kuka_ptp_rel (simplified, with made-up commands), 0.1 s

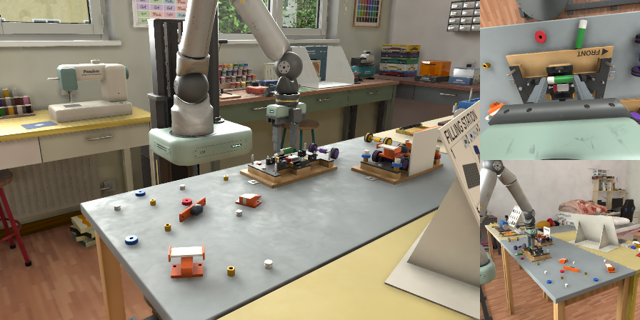R joints 11 18 29 128 -15 36 28, 410 98 73, 0 0 -100, -1 100 0, 52. Torso joints 464. Camera 1189 -623 373, -77 56 -31, 58 81 0

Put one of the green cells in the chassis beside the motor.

PTP_REL {A1 -0.16, A2 0.25, A3 -0.18, A4 0.10, A5 -0.24, A6 -0.33, A7 0.20}
GRIP(41.7)
